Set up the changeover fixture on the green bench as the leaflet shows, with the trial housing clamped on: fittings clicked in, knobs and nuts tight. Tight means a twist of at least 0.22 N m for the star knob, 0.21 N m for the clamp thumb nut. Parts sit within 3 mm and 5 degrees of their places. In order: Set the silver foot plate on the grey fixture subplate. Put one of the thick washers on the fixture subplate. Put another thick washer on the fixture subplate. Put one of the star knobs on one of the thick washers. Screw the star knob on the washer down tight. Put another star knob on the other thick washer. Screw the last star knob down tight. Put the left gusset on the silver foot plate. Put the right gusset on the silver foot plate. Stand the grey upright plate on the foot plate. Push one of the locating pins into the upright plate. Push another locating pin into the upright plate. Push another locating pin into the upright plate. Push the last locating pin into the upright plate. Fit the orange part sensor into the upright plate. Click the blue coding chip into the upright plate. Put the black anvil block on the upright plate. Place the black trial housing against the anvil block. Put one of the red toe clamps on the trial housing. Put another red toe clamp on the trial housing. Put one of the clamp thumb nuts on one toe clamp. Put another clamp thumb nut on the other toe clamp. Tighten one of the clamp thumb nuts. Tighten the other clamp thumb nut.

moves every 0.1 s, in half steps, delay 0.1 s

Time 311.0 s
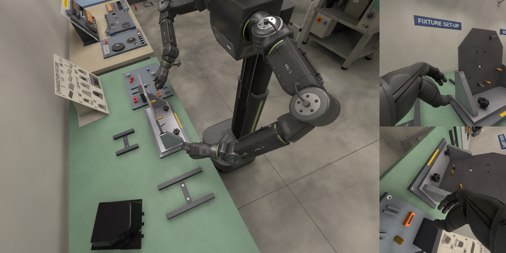C555 R436674450440580508498508400022t513522604i520556605m505556605r492534555l482533550e458608538 L482666342444561556583546532030t512482604i520439606m505439606r492466555l482467550e574596326

R471504555485528465500
R469502554485528465500
R469502554487528464500
R469504554485528462500
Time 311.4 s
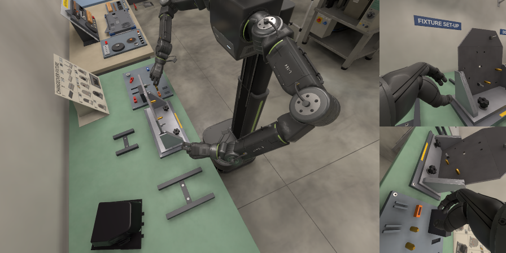C555 R431675459460591509482502402022t513522604i520556605m505556605r492534555l482533550e462604545 L482666342444561556583546532030t512482604i520439606m505439606r492466555l482467550e574596326

R469504554484528464500
R469504554484528464500
R468504556485528465500
R472516554487528466500
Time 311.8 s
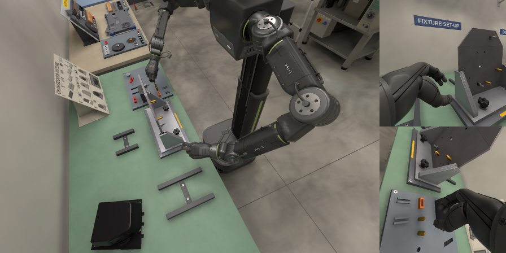C555 R426676468481598506467499406022t513522604i520556605m505556605r492534555l482533550e464600550 L482666342444561556583546531030t512482604i520439606m505439606r492466555l482467550e574596326

R475536546489524470500
R482552536492518477500e489504487
R489558522495510487500
R496548509
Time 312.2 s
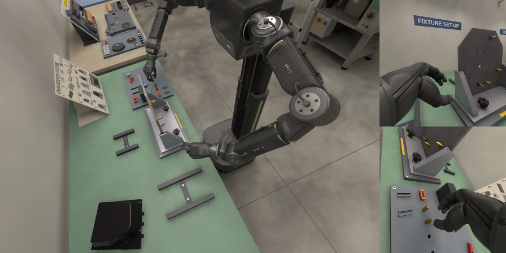C555 R423682475498600501455500411022t513522604i520556605m505556605r492534555l482533550e465599551 L482666342444561556583546531030t512482604i520439606m505439606r492466555l482467550e574596326

R500530503498502499500
hold
hold
hold
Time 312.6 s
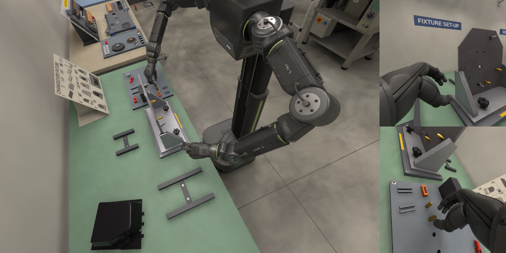C555 R422688475500600500454500411022t513522604i520556605m505556605r492534555l482533550e463601549 L482666342444561556583546531030t512482604i520439606m505439606r492466555l482467550e574596326

hold
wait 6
R502514501
R500528500t500503500i500497500m500498500
R500538500t500505500i500494500m500495500
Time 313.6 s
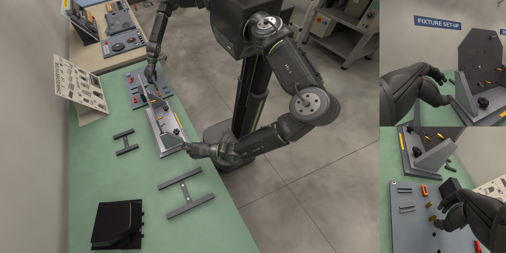C555 R422688475500600500454500411022t513522604i520556605m505556605r492534555l482533550e463601548 L482666342444561556583546531030t512482604i520439606m505439606r492466555l482467550e574596326

R500536503
R502524501t500504500i500494500m500495500
Rt500504500i500494500m500495500
Rt500504500i500494500m500495500
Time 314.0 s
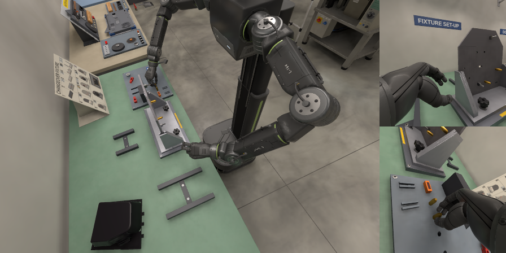C555 R422694475500600500454500411012t513527604i520550606m505551605r492534555l482533550e462604546 L482666342445561556583546531030t512482604i520439606m505439606r492466555l482467550e574596326

R503500502i499494500m500495500
Rt500499500i499499499m500495500
Rt500503499i499496498m500499499
Rt501510497i499494498m500498498r500500499l500500499
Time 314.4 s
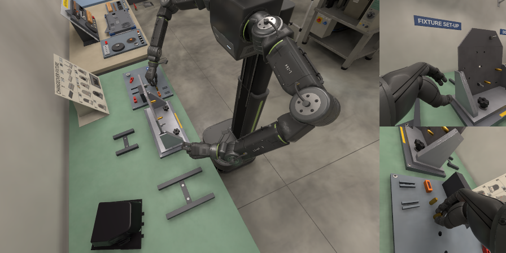C555 R422694475500600500454500411006t513528605i520546607m505546606r492534555l482533550e462604546 L483666342444561556583546532030t512482604i520439606m505439606r492466555l482467550e574596326

R502500501t501514496i499494498m500498498r500500497l500500498
R502492501t501512496l501500498
R502478501t501510497l501500498
R502458501i498493498m499496498r500500498l501500498
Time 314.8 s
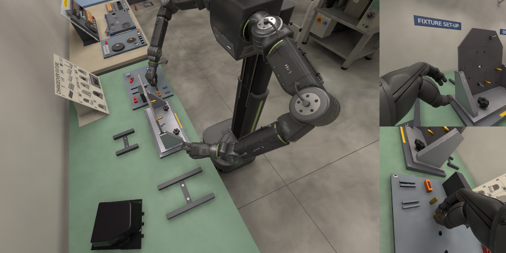C555 R422694476500600500454500411004t512530604i521546606m506546605r492534553l482533548e462604546 L482666342444561556583546531030t512482604i520439606m505439606r492466555l482467550e574596326

R502440501m499495498r500500498
R505428493502496504500
R513424485506490512500r500500498l500500498
R521430471509484521500
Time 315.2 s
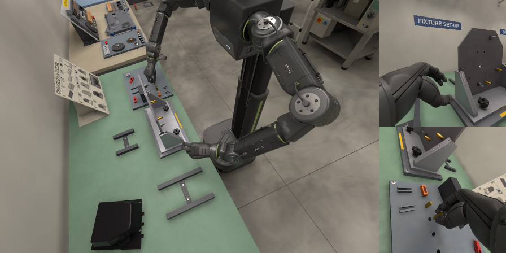C555 R422686475499600500454500411004t512530604i521545606m505546605r492534551l483533546e464600549 L482666342444561556583546531030t512482604i520439606m505439606r492466555l482467550e574596326

R527442462511478530500t502512496i498493497r499500498l500500498
R531452456513474534500r499501498l500501499
R534458456515472535500m500495497l500501499
R534460456515470535500
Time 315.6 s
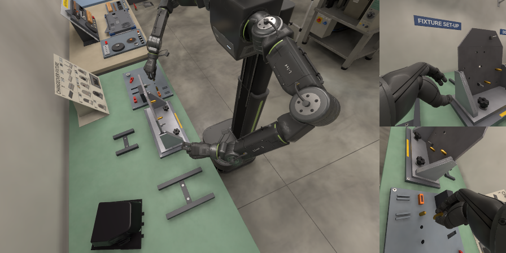C555 R425676470484599506464499407003t512530604i521545606m505546605r492534549l482533544e465599551 L482666342444561556583546531030t512482604i520439606m505439606r492466555l482467550e574596326

R532462454513470536500r500501499l500501499e486500485
R532462454513470536500
R534462456513472536500
R534462456515472535500
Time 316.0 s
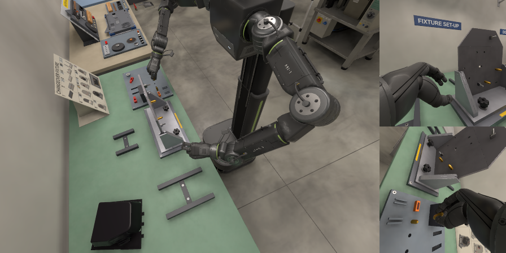C555 R430669462463592509481502402003t512530604i521545606m505546605r491535547l482535543e463599549 L482666342444561556583546531030t512482604i520439606m505439606r492466555l482467550e574596326

R534462456515470535500
R531464456515470535500
R532466454513470536500
R534472448513472536500
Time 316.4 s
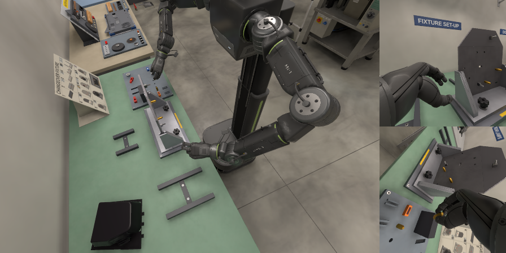C555 R435663455444582509496508400003t512530604i521545606m505546605r492535547l482535543e460600545 L482666342444561556583546531030t512482604i520439606m505439606r492466555l482467550e574596326

R537480441513472536500
R539490432513472536500e461522423
R541502421513470536500
R544512411513470536500
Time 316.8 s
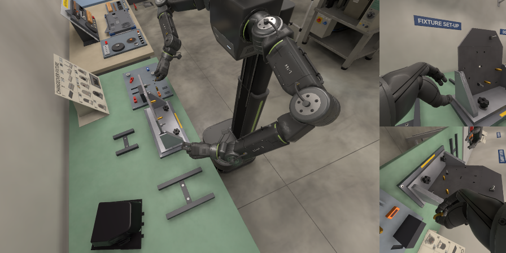C555 R440659445427568504510516402003t513530604i521545606m505546605r492535547l482535543e455603536 L482666342444561556583546531030t512482604i520439606m505439606r492466555l482467550e574596326

R545520402515470535500
R547526396515472535500e474542371
R546528393513472536500t503513496i497492497r500501499e485542366
R546530393513470536500e493536368
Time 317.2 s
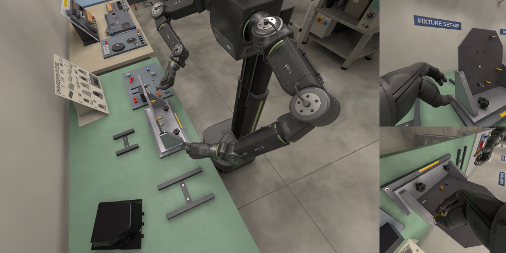C555 R446661429414551495522528406003t513530604i521545606m505546605r492535547l482535543e449609517 L482666342444561556583546532030t512482604i520439606m505439606r492466555l482467550e574596326

R546530393513470536500e504534370
R548530394515470535500i497491496e513530374
R548530394515470535500e521526377
R546530393513470536500e532534390
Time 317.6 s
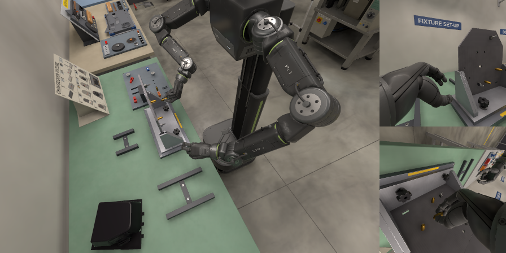C555 R453666410407533484529541414003t513530604i520546606m505546605r492536547l482535543e449615496 L482666342444561556583546532030t512482604i520439606m505439606r492466555l482467550e574596326

R545532395513470536500e545554409
R542530395515470535500e555570429
R537530396515470535500t501513495m500495498e559564434
R518526405511474530500
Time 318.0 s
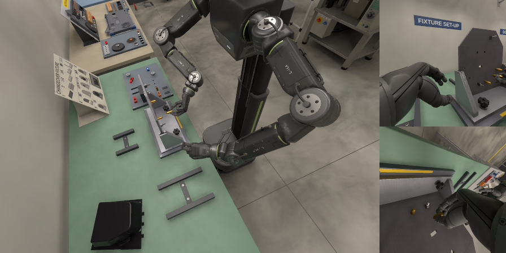C555 R460670391406515470533554423003t513530604i520546606m505546604r492536547l482535543e456623479 L483666342444561556583546532030t512482604i520439606m505439606r492466555l482467550e574596326

R491520423508480523500
R466512444
R452506464504494505500
R458500480
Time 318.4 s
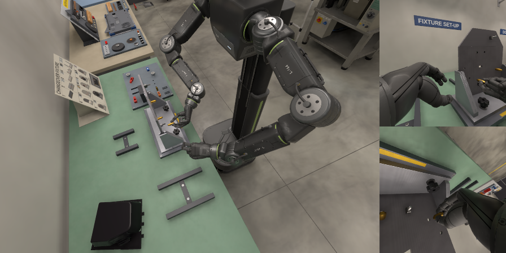C555 R461674376408503460533564430003t513530604i520546606m505546605r492536547l482535543e462628470 L483666342444561556583546532030t512482604i520439606m505439606r492466555l482467550e574596326

R471498492
hold
hold
hold
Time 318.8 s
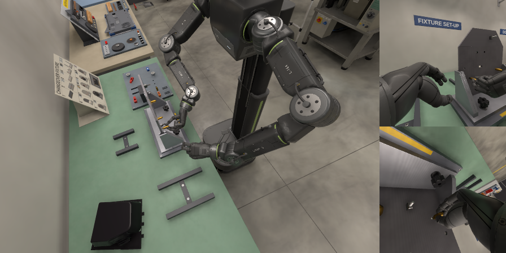C555 R456674373409503459533564431003t513530604i520546606m505546605r492536547l482535543e462626469 L482666342444561556583546531030t512482604i520439606m505439606r492466555l482467550e574596326

hold
Rt500512496
hold
hold
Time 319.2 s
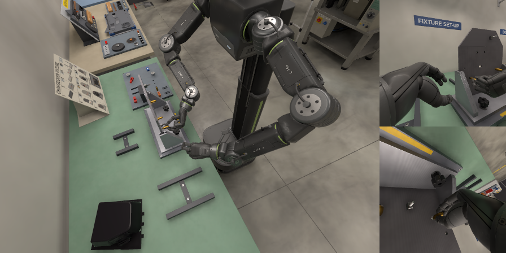C555 R455674373409503459533564431003t513530604i520546606m505546605r492536547l482535543e462626469 L483666342444561556583546532030t512482604i520439606m505439606r492466555l482467550e574596326

hold
hold
R501498506
hold
hold
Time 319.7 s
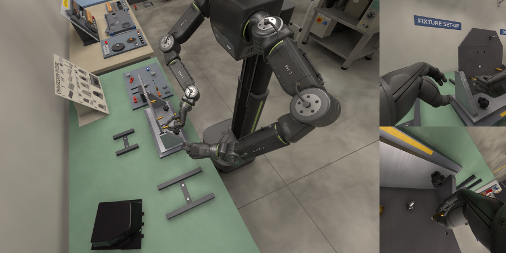C555 R455674373409503459533564431003t512530604i520546606m505546605r492536547l482535543e462626469 L483666342444561556583546532030t512482604i520439606m505439606r492466555l482467550e574596326

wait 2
R500502503499498502500
R499504502498496503500
R494502501498496503500
R493500500
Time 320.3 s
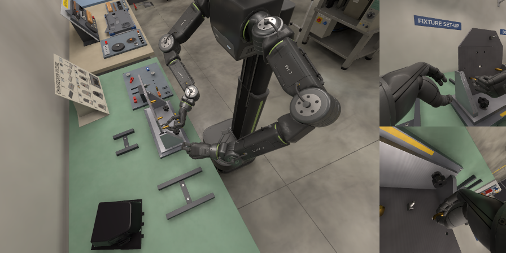C555 R455674373409503458534564431003t512530604i520546606m505546605r492536547l482535543e462626469 L483666342444561556583546532030t512482604i520439606m505439606r492466555l482467550e574596326

R493498500
R493498500
Rt501508497i499493498m500496498
Rt501509497
